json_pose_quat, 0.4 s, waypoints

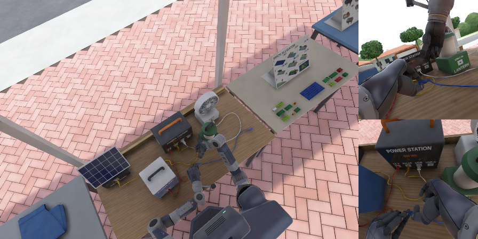R 488 -204 125, -18 66 -73, 87 -24 -43, 15, tips 17 25 107, 17 69 108, 6 43 75, -10 40 66, -21 39 59. L 445 -160 80, 53 -46 -71, -76 11 -64, 0, tips 16 -35 124, 16 -54 126, 6 -45 63, -10 -42 56, -22 -41 51. Base. Camera 107 25 1426, 46 -20 -87, -59 -80 -13
{"right": {"position": [0.488, -0.204, 0.125], "rotation": [0.350, -0.781, -0.505, -0.113], "gripper": 0.015, "thumb": [0.017, 0.025, 0.107], "index": [0.017, 0.069, 0.108], "middle": [0.006, 0.043, 0.075], "ring": [-0.010, 0.040, 0.066], "little": [-0.021, 0.039, 0.059]}, "left": {"position": [0.445, -0.160, 0.080], "rotation": [0.081, -0.555, 0.740, -0.370], "gripper": 0.000, "thumb": [0.016, -0.035, 0.124], "index": [0.016, -0.054, 0.126], "middle": [0.006, -0.045, 0.063], "ring": [-0.010, -0.042, 0.056], "little": [-0.022, -0.041, 0.051]}, "base": [0.000, 0.000, 0.000]}

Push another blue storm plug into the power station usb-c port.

{"right": {"gripper": 0.016, "thumb": [0.016, 0.026, 0.107]}, "left": {"position": [0.464, -0.162, 0.093], "rotation": [0.140, -0.451, 0.762, -0.444], "thumb": [0.017, -0.046, 0.121], "index": [0.018, -0.043, 0.123], "middle": [0.006, -0.044, 0.063], "little": [-0.021, -0.041, 0.052]}}
